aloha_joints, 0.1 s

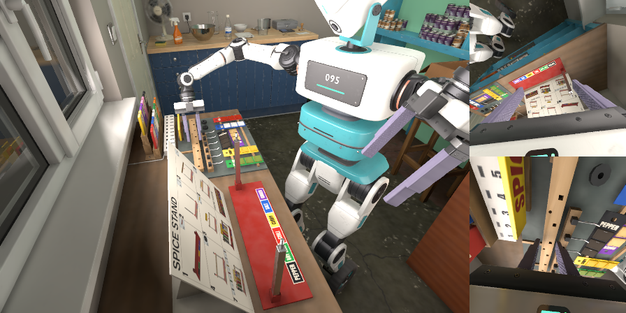R joints 41 89 -56 90 114 -65 -73, 409 -469 54, 18 39 -90, -91 42 0, 41. L joints 89 74 -46 117 110 -103 5, 390 292 345, 31 -29 -91, 70 71 1, 128. Torso joints 352. Base. Camera 826 418 664, -47 -65 -60, -80 60 -3
[1.552, 1.288, -0.796, 2.036, 1.915, -1.801, 0.085, 1.00, 0.708, 1.555, -0.974, 1.563, 1.998, -1.143, -1.281, 0.32, 0.352, 0.000, 0.000, 0.000]

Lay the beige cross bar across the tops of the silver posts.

[1.552, 1.288, -0.796, 2.036, 1.914, -1.801, 0.085, 1.00, 0.704, 1.552, -0.978, 1.565, 1.993, -1.133, -1.279, 0.32, 0.352, 0.000, 0.000, 0.000]
